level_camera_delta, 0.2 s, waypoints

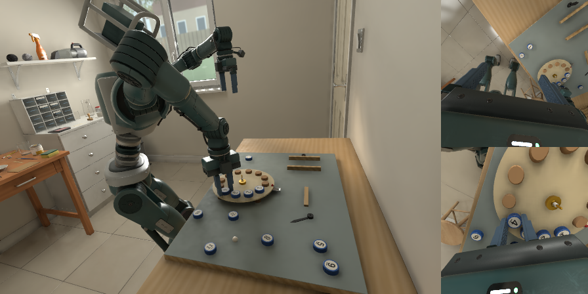R -36 400 658, 1 100 -1, 92 0 39, 29. L 20 128 1014, 0 100 0, 36 0 -93, 110. Base. Camera 453, -5 36 93, 99 13 0

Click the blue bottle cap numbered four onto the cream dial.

R500505500501502501472 L502500499500500500500 B500500500
